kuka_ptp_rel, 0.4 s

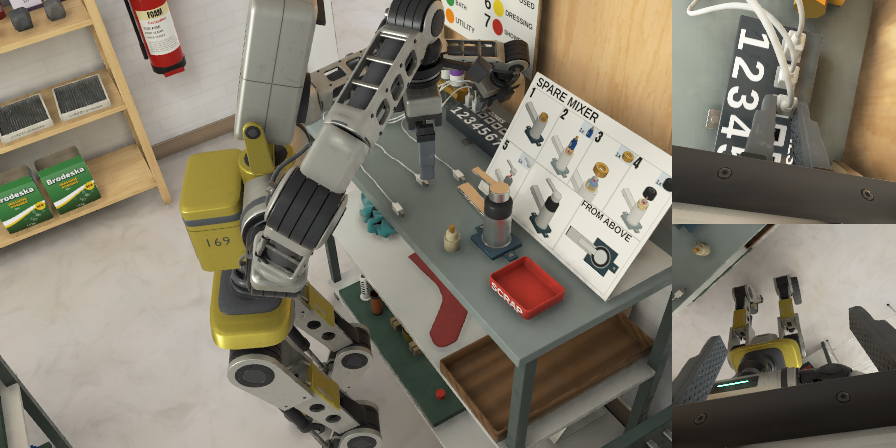R joints 163 32 -116 87 -31 112 -127, 301 -163 460, 0 0 -100, 0 -100 0, 110. L joints 93 35 -108 40 -102 95 -62, 547 477 82, -21 46 -87, 91 41 0, 15. Torso joints 403. Base. Camera 203 -975 1085, -4 73 -68, 99 -5 -12

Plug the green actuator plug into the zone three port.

R: PTP_REL {A1 -0.06, A2 -0.09, A3 -0.01, A4 -0.09, A5 -0.01, A6 -0.01, A7 -0.02}
L: PTP_REL {A1 -1.48, A2 -0.35, A3 0.02, A4 -0.80, A5 0.01, A6 -1.31, A7 0.19}
L: GRIP(0.0)
